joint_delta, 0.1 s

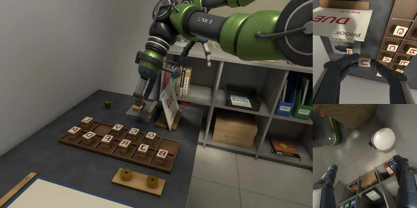R joints 0 42 34 0 -116 0, 613 -222 125, 0 0 -100, 100 0 0, 126, tips 0 -75 146, 12 74 147, -12 74 147. L joints -8 -3 96 -33 -102 -50, 472 230 104, 30 0 -95, -49 86 -15, 23, tips 0 20 145, 12 -20 147, -12 -20 146. Torso joints 742. Base. Camera 39 607 363, 63 -64 -44, -69 -72 8

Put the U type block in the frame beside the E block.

L475525468426601268485t500488496i500510496m500510497 B500500500
